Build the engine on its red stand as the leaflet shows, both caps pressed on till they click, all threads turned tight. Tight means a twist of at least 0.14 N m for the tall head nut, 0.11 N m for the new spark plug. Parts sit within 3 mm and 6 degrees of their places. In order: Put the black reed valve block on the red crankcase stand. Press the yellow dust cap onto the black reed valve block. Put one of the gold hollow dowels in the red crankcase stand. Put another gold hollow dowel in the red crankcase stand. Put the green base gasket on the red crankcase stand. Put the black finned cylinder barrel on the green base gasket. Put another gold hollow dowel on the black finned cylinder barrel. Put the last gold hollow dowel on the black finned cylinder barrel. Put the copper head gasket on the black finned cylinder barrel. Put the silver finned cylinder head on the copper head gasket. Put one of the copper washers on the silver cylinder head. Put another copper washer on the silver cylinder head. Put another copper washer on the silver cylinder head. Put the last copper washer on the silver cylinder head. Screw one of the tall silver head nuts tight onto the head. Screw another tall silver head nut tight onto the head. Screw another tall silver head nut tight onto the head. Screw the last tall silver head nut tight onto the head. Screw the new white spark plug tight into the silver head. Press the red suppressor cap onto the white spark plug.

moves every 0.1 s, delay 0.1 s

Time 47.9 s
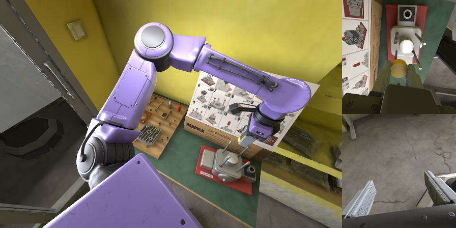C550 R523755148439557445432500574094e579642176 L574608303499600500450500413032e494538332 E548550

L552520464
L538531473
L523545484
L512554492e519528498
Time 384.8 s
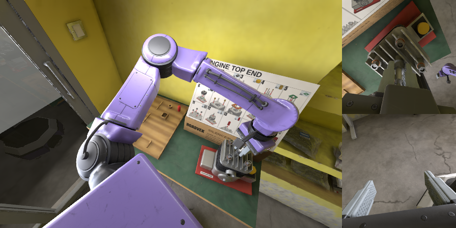C550 R523755148439557445432500574094e579642177 L571618298500600500519500402020e497546335 E548550

L499500500500578500500e502533512
L499500500500578500500
L500500500500578500500e502531509
L500500500500578500500
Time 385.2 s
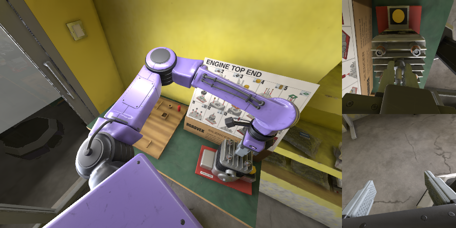C550 R523754148439557445432500574094e578642177 L570618298500600500437500422020e497556340 E548550

L500500500500578500500e502530506
L500500500500577500500
L500500500500577500500e502531504
L500500500500577500500
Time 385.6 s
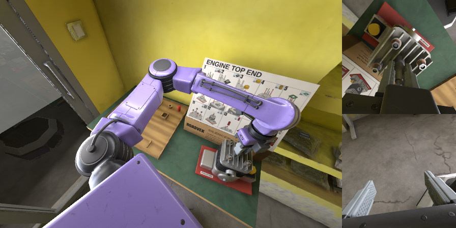C550 R523755148439557445432500574094e579642177 L571618298500600500400500497020e498565341 E548550

L500500500500578499500e502532502
L500500500500578499500
L500500500500578499500e504533498
L500500500500578500500
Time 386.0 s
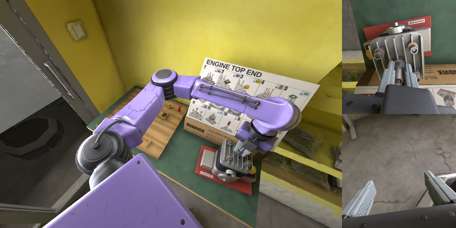C550 R523755148439557445432500574094e579642177 L570618298500600500433500574020e499574342 E548550

L500500500500578500500e504532496
L500500500500571499500
L500500500500560499500
L500500500500542499500
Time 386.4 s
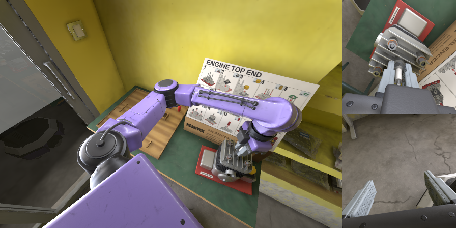C550 R523755148439557445432500574094e578642177 L570618298500600500512500599020e501584341 E548550

L500500500500524500500
L500500500500511500511
hold
hold
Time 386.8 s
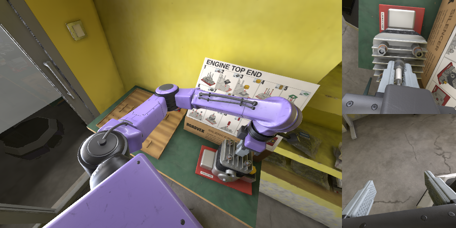C550 R523755148439557445432500574094e579642177 L570618299500600500547500588020e502587340 E548550

hold
L500500499500493500500
L500500499500482500500e499497501
L500500500500464500500
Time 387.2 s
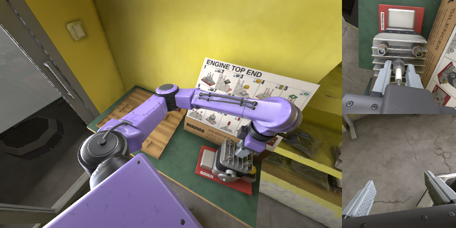C550 R523755148439557445432500574094e579642177 L571618298500600500545500589031e502587340 E548550

L500500500500446500500e495483505
L500500500500432500500
L500500500500425499500e495473505
L500499501500423499500
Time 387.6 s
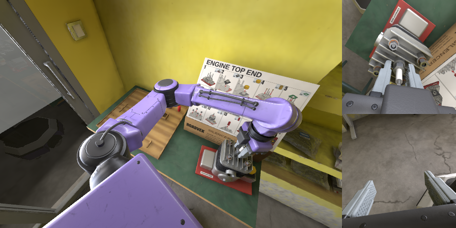C550 R523755148439557445432500574094e578642177 L571619298500600500488500599031e501582341 E548550

L500500500500422500500e496472502
L500499500499422500500
L500500500499421500500e496472500
L500499501500421500500
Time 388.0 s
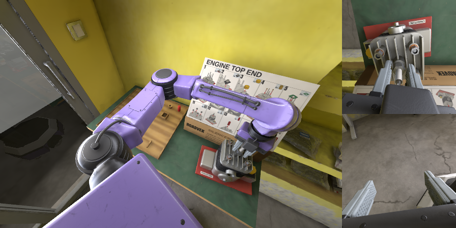C550 R523755148439557445432500574094e579642177 L571619298500600500417500555031e499572342 E548550

L500500500500421500500e497471497
L500499500500422500500e497472496
L500500500500422500500
L500499500500422500500e499472493
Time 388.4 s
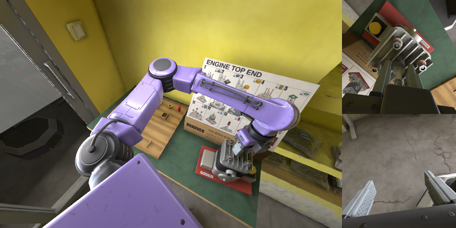C550 R523754148439557445432500574094e579642177 L571619298500600500404500472031e498563341 E548550

L500500500500421500500
L500499500500421500500e497472492
L500499500499421500500
L499499500499422500500e498472489
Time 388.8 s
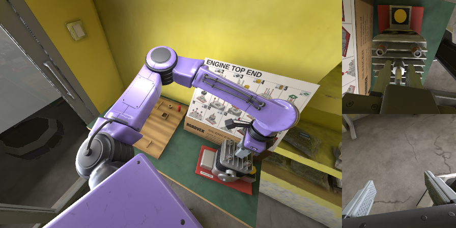C550 R523755148439557445432500574094e579642177 L571619298500600500460500408031e498553339 E548550

L500500501500422500500
L500500500500422500500e499471485
L500500500500422500500
L500499500500421500500e500471481
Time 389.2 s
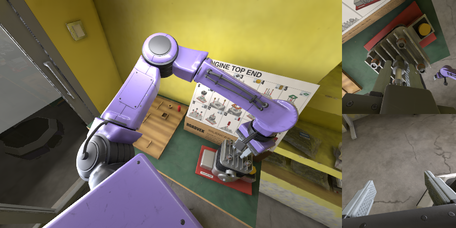C550 R523755148439557445432500574094e578642177 L571619298500600500544500410031e497544334 E548550

L500499500500421500500
L500499501500428500500e500474479
L500500501500440500500
L500500500500457499500
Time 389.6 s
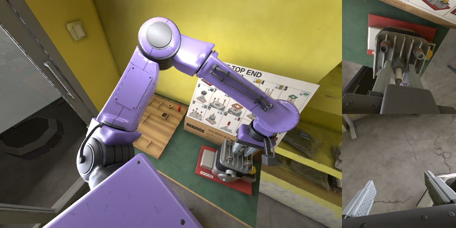C550 R523755148439557445432500574094e578642177 L571619298500600500596500474031e498534327 E548550

hold
L500500500500489500500
hold
hold
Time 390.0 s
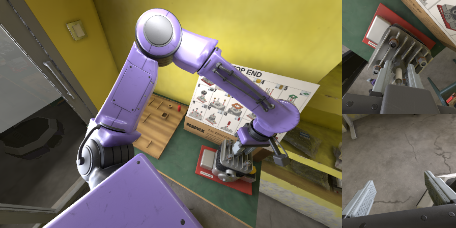C550 R523754148439557445432500574094e579642177 L571618298500600500600500503031e498530324 E548550

hold
L500500500500501500470
hold
hold
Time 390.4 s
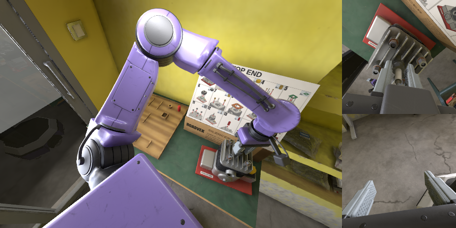C550 R523754148439557445432500574094e579642177 L571619299500600500600500503020e498530323 E548550

hold
L500499500500502500500
L500499500500512500500e499506507
L500499500500526500500
L500499500500545500500e498519518
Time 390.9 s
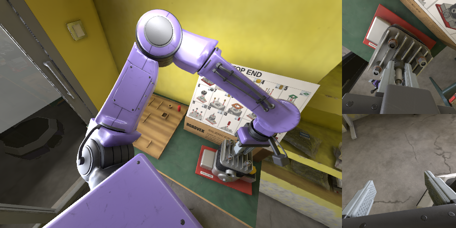C550 R523754148439557445432500574094e579642177 L571619299500600500600500496020e498530324 E548550

L500499500500561500500
L500500500500572500500e498529523
L500500500500576500500
L500500500500577500500e500532521
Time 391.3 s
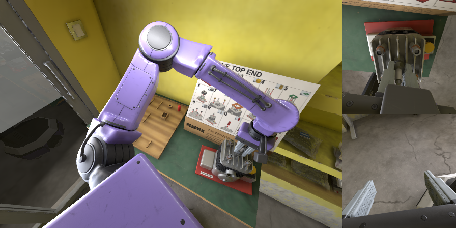C550 R523754148439557445432500574094e579642177 L570618298500600500577500436020e497537330 E548550

L500500500500578500500
L500500500500578500500e500532517
L500500500500578500500
L500500500500578500500e501532513
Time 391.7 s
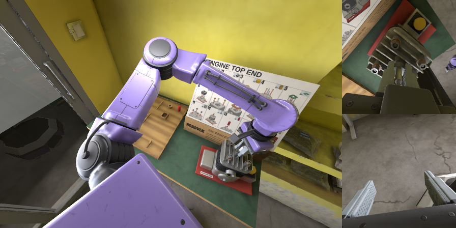C550 R523754148439557445432500574094e579642177 L571619298500600500501500400020e497547336 E548550

L500500500500579500500
L500500500500579500500e502532510
L500500500500579500500
L500500500500578500500e502531507
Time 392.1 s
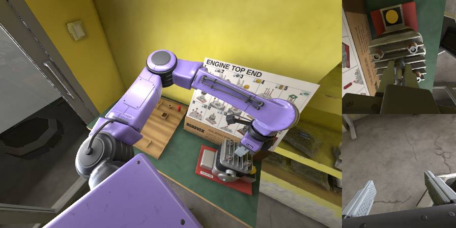C550 R523754148439557445432500574094e579642177 L571619298500600500424500435020e498556340 E548550

L500500500500578500500
L500500500500578500500e503531504
L500500500500578500500
L500500500500579500500e503532502
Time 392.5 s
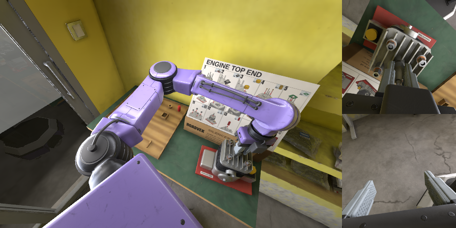C550 R523755148439557445432500574094e579642177 L571619298500600500401500516020e498566341 E548550

L500500500500579500500
L500500500500579500500e504530499
L500500500500578500500e505530497
L500500500500578500500
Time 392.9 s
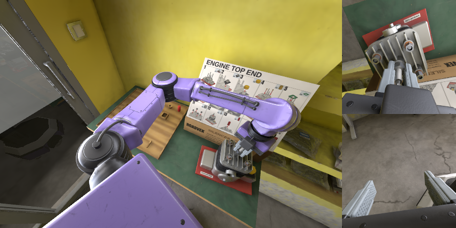C550 R523755148439557445432500574094e578642177 L570619298500600500449500586020e500575342 E548550

L500500500500576500500e505529495
L500500500500567500500
L500500500500553500500
L500500500500533500500
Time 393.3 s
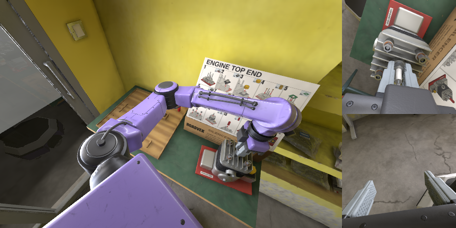C550 R523754148439557445432500574094e579642177 L570619298500600500527500596020e501584340 E548550

L500499500500517500511
hold
hold
hold
